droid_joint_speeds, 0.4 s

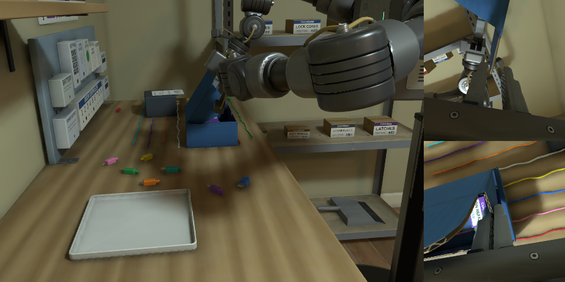R joints 113 26 -114 125 -65 -26 2, 549 -153 138, 57 10 -82, 10 -99 -5, 2. L joints 79 50 -96 116 2 13 42, 517 55 220, 18 -98 -7, 82 11 56, 19. Torso joints 706. Base. Camera 489 1053 371, 6 -94 -33, -100 -5 -2

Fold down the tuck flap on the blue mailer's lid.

[0.00, -0.01, 0.00, 0.00, 0.00, 0.00, 0.00, 1.00, -0.02, -0.16, 0.03, -0.05, -0.02, -0.11, -0.01, 1.00, 0.000, 0.000, 0.000, 0.000]
